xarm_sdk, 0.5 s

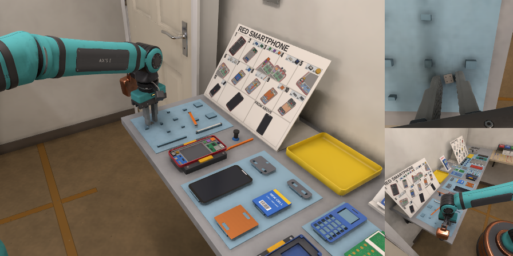R 664 181 15, 0 0 -100, -100 -7 0, 20. Camera 195 -590 594, 53 63 -57, 76 -65 0
arm.set_servo_cartesian([664.3, 181.3, 15.4, 179.8, 0.0, -85.7])
arm.set_gripper_position(155)

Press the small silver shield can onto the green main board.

arm.set_servo_cartesian([664.3, 181.3, 11.8, 179.9, 0.0, -85.7])
arm.set_gripper_position(77)
